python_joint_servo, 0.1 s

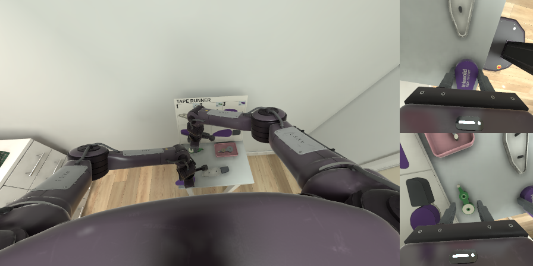R joints 64 6 -100 56 -65 -14 -117, 490 -22 55, 0 0 -100, -97 24 0, 50. L joints 51 19 -103 89 -61 -36 69, 310 33 14, 0 0 -100, -100 -8 0, 52. Torso joints 872. Base. Head -6 57. Camera 126 -6 789, 53 -5 -84, -10 -99 0
right.servo_j([1.122, 0.109, -1.745, 0.984, -1.134, -0.249, -2.037])
right.gripper.move(0.050)
left.servo_j([0.892, 0.336, -1.792, 1.545, -1.068, -0.626, 1.202])
left.gripper.move(0.052)
torso.move(0.872)
base.move(0.000, 0.000, 0.000)
head.move(-0.101, 1.000)

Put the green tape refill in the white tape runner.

right.servo_j([1.139, 0.020, -1.797, 0.891, -1.119, -0.193, -2.206])
left.gripper.move(0.038)
